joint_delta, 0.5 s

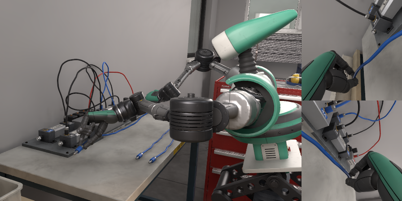R joints 130 27 -117 118 51 -107 90, 540 -153 82, 15 -61 -78, 94 -16 31, 0, tips 15 40 125, 16 55 127, 6 44 67, -10 40 60, -21 40 54. L joints 123 77 -113 127 25 -86 59, 550 395 85, 16 61 -78, -93 -16 -32, 0, tips 15 -38 125, 16 -56 127, 7 -44 69, -10 -41 61, -22 -40 55. Torso joints 133. Base. Camera 44 1060 413, 38 -90 -21, -92 -40 5

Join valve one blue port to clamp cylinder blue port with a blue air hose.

R576462474501556494727500t502517494i504480493m500501496r500501497l500502497 L512540538522496476666501t501492498i502512496m500500500r500500500l500500500 B500500500
